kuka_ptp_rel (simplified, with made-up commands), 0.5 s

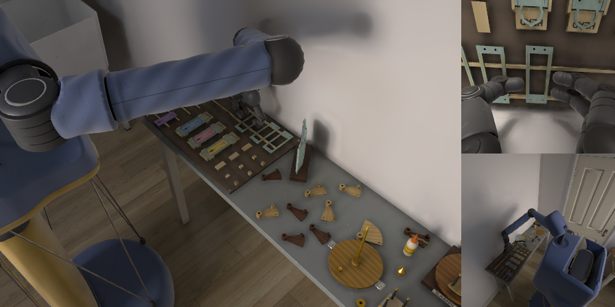R joints 91 21 -118 93 -63 -1 67, 765 -58 833, 0 -1 -100, -9 100 -1, 46, tips 0 -35 159, 15 33 160, -15 33 160. Torso joints 795. Base. Camera 58 -1063 2033, 34 56 -75, 82 -57 -5

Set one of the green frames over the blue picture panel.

PTP_REL {A1 -0.73, A2 -0.19, A3 -0.14, A4 -0.56, A5 0.38, A6 -0.43, A7 -0.31}
GRIP(46.1)
